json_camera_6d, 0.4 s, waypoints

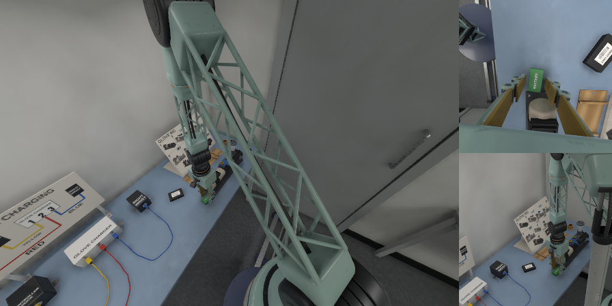R -136 254 912, 0 73 69, -79 -42 44, 56. Base. Head -14 44. Camera 857, 0 -72 -69
{"arm": {"position": [-0.136, 0.254, 0.912], "rotation": [-0.609, 0.547, -0.574, -0.793, -0.418, 0.444], "gripper": 0.056}, "base": [0.000, 0.000, 0.000], "head": [-0.252, 0.764]}

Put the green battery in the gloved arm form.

{"arm": {"position": [-0.136, 0.259, 0.917], "rotation": [-0.610, 0.547, -0.574, -0.792, -0.421, 0.442], "gripper": 0.056}, "base": [0.000, 0.000, 0.000], "head": [-0.252, 0.764]}
